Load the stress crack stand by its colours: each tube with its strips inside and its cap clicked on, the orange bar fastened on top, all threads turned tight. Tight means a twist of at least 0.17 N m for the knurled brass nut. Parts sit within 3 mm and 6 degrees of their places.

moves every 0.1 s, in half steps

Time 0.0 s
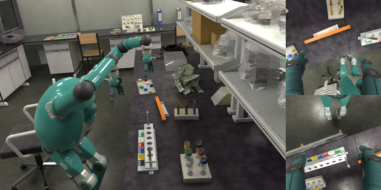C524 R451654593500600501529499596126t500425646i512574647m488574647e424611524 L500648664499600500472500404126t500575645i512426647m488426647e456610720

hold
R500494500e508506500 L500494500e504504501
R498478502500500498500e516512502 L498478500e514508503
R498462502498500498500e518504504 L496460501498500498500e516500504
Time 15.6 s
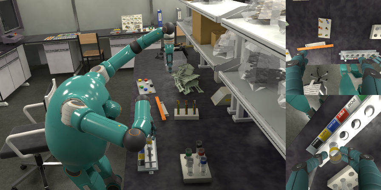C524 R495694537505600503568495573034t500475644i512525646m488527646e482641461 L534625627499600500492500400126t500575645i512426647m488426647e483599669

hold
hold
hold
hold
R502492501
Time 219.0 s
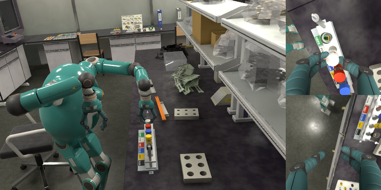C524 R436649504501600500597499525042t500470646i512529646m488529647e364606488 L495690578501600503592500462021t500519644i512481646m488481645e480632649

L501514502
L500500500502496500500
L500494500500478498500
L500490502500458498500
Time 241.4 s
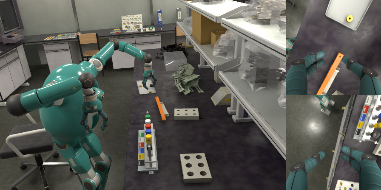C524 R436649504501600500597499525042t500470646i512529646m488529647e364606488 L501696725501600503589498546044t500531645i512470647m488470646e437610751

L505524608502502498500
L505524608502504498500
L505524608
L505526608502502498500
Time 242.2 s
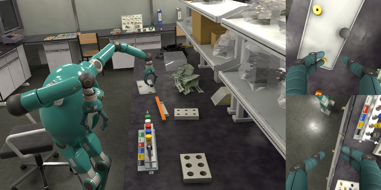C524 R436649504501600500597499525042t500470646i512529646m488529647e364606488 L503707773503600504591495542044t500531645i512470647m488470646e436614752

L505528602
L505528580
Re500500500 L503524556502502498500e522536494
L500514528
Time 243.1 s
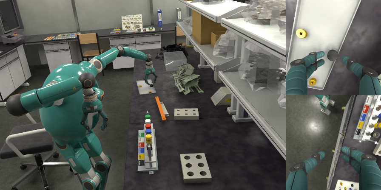C524 R436649504501600500597499525042t500470646i512529646m488529647e364606488 L504713789504600505591494540044t500531645i512470647m488470646e442625751

L500508500
L502526500
L502532500
L500522500
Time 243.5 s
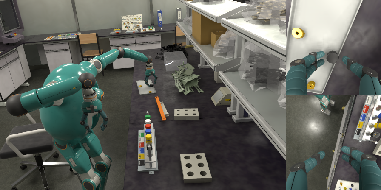C524 R436649504501600500597499525042t500470646i512529646m488529647e364606488 L504717789504600505591494540044t500531645i512470647m488470646e443628751

L500510500
L500504500
hold
hold
Lt500492500i500509500m500508500
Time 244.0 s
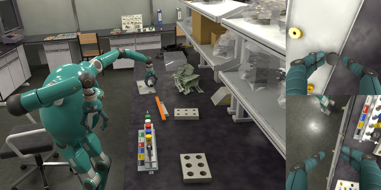C524 R436649504501600500597499525042t500470646i512529646m488529647e364606488 L504718789504600505591494540044t500531645i512470647m488470646e443629751

Lt500488500i500512500m500512500
Lt500488500i500512500m500512500
Lt500498499i500502499m500502499
Lt500494498i500504498m500504499
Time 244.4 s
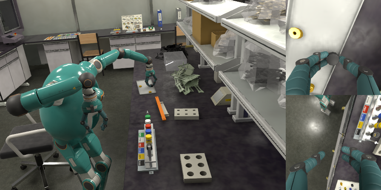C524 R436649504501600500597499525042t500470646i512529646m488529647e364606488 L504718789504600505591494540027t500523646i512479647m488478646e443629751

Lt500489496i500508497m500507497
Lt500487495i500510497m500509497
Lt500488496i500510497m500510497
L500488500
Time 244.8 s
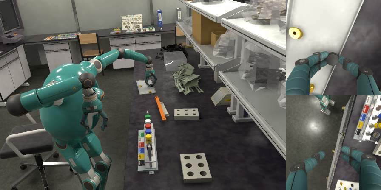C524 R436649504501600500597499525042t500470646i512529646m488529647e364606488 L504718789504600505591494540024t500520645i512480646m488479646e443629751

L500466500
L500440500
L500418500
L500402500
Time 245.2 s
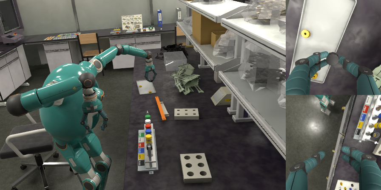C524 R436649504501600500597499525042t500470646i512529646m488529647e364606488 L504703789504600506591494540024t500520645i512480646m488479646e441622751

L498398500
L500400500
L500402500
L500412500
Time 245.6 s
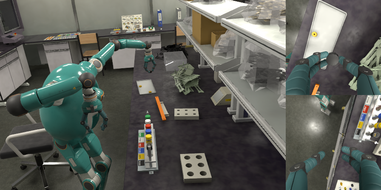C524 R436649504501600500597499525042t500470646i512529646m488529647e364606488 L504681789504600506591494540024t500520645i512480646m488479646e437612751

L500432500
L500458500
L500482500
hold
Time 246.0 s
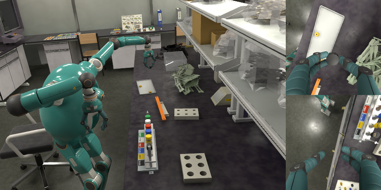C524 R436649504501600500597499525042t500470646i512529646m488529647e364606488 L504673789504600505591494540024t500520645i512480646m488479646e436610751

hold
hold
B503495500
B507488500
B512480500
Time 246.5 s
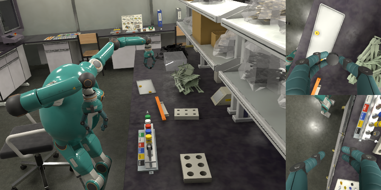C524 R437648501501600500597499525042t500470646i512529646m488529647e365606486 L505674786504600505591494540024t500520645i512480646m488479646e436610749

B516474500
B517471500
B516472500
B514477500
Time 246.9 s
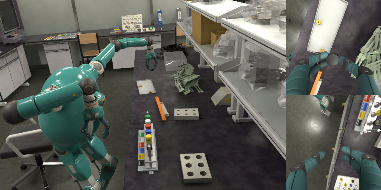C524 R441649486501600501597499525042t500470646i512529646m488529647e368606472 L509673771504600506591494540024t500520645i512480646m488479646e440610735

B510484500
B505492500
B503495500
B507491500
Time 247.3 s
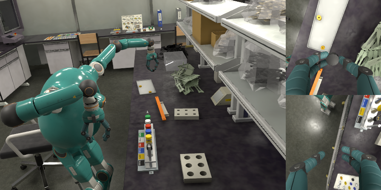C524 R442648482501600500597499525042t500470646i512529646m488529647e369606466 L510674767504600505591494540024t500520645i512480646m488479646e441610729

B514483500
B519476500
B522472500
B523471500
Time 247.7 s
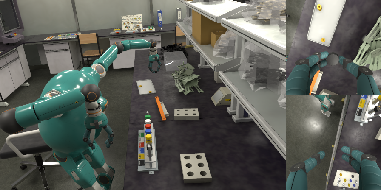C524 R447649468501600501597499525042t500470646i512529646m488529647e374606455 L515673753504600505591494540024t500520645i512480646m488479646e446610718

B520474499
B515481499
B509489500
hold
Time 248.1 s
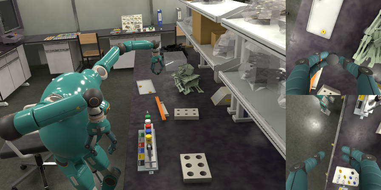C524 R451649459501600501597499525042t500470646i512529646m488529647e378606444 L519673744504600506591494540024t500520645i512480646m488479646e450610707

hold
hold
hold
hold
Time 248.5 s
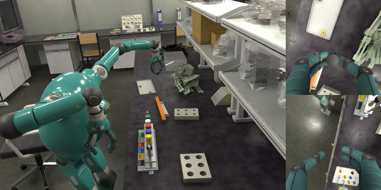C524 R450649460501600500597499525042t500470646i512529646m488529647e378606445 L518673745504600505591494540024t500520645i512480646m488479646e450610708

hold
hold
hold
hold
hold
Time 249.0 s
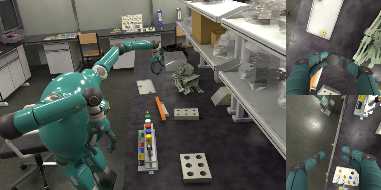C524 R450649460501600500597499525042t500470646i512529646m488529647e378606445 L518673745504600505591494540024t500520645i512480646m488479646e450610707

L498500474
L493498444
L489496418
L489498402
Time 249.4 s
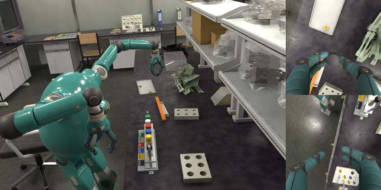C524 R450649460501600500597499525042t500470646i512529646m488529647e378606445 L517673734504600506591494540024t500520645i512480646m488479646e445604708

L489498394
L489498392
L489498392
L489498394498500502500
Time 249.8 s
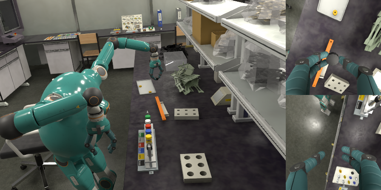C524 R450649460501600500597499525042t500470646i512529646m488529647e378606445 L515673714504600506591494540023t500520645i512480646m488479646e439598707

L489498394
L489498394
L489498394
L489498394
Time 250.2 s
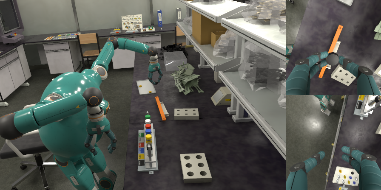C524 R450649460501600500597499525042t500470646i512529646m488529647e378606445 L512673687504600506591494540023t500520645i512480646m488479646e441598706

L489498394
L489498392
L491498392
L491498394500500502500
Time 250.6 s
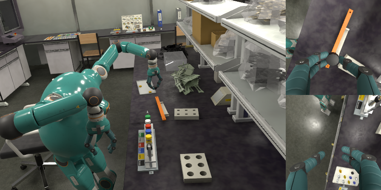C524 R450649460501600500597499525042t500470646i512529646m488529647e378606445 L509672663504600506591494540023t500520645i512480646m488479646e450606706

L489498394e572554481
L489498394
L489498392
L489498394
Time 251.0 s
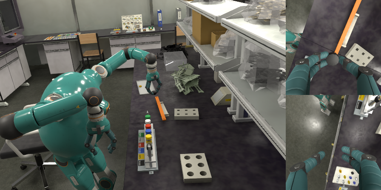C524 R450649460501600500597499525042t500470646i512529646m488529647e378606445 L507672640503600506591495540023t500520645i512480646m488479646e467619700

L489498394
L489498394
L489500392e569516419
L489500392e561498415
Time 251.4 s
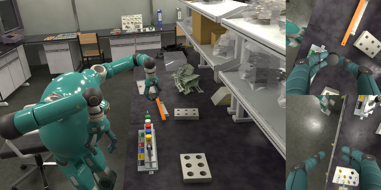C524 R450649460501600500597499525042t500470646i512529646m488529647e378606445 L505671616503600506591495540023t500520645i512480646m488479646e484626683

L489500392e555488411
L489504394498500502500e549490407
L489500394e541492403
L489500394e533482402
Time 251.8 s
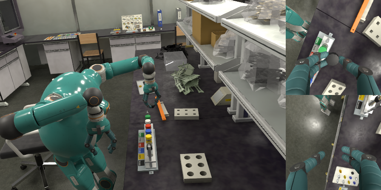C524 R450649460501600500597499525042t500470646i512529646m488529647e378606445 L502672593502600506591495540023t500520645i512480646m488479646e495624662

L489502392e527482398
L489502394
L489504394
L489506394
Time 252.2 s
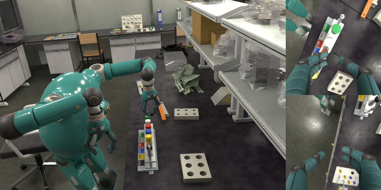C524 R450649460501600500597499525042t500470646i512529646m488529647e378606445 L500672569502600506591496540023t500520645i512480646m488479646e500622639

L489508394
L489508394
L489512394
L489516396498500500500
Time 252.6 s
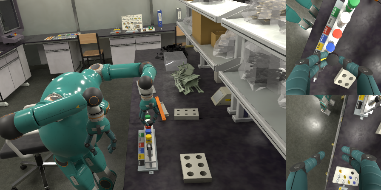C524 R450649460501600500597499525042t500470646i512529646m488529647e378606445 L498674545502600506591496540023t500520645i512480646m488479646e498623616

L489524398
L489532406
L493538434
L498540466
